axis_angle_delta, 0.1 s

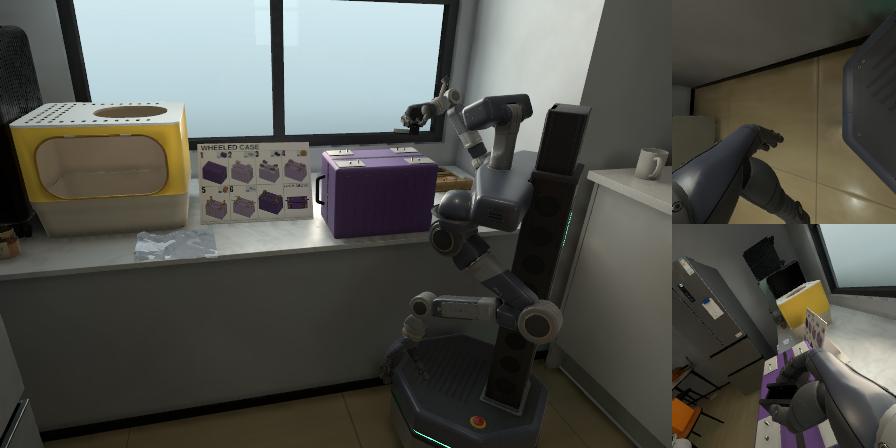R 392 -244 1048, -28 88 -39, 95 31 4, 27, tips 15 25 124, 24 67 125, 6 67 125, -10 42 56, -22 41 51. L 127 305 428, -44 26 -86, -90 -4 44, 96, tips 15 12 123, 21 -106 124, 4 -106 125, -13 -107 122, -28 -104 102. Base. Camera -208 1329 1392, 46 -79 -41, -86 -51 3

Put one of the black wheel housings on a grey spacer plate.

right position: -1.8 4.9 0.1; rotation: 0.00 0.00 1.00 13.5; gripper: 1.3; thumb: 0.3 2.8 -0.9; index: -0.2 -1.5 -0.4; middle: -0.1 -1.3 -0.5; ring: 0.0 0.0 0.0; little: 0.0 0.0 0.0
left position: 0.0 0.0 0.0; rotation: -0.94 0.33 -0.03 0.1
base: 0.0 0.0 0.0
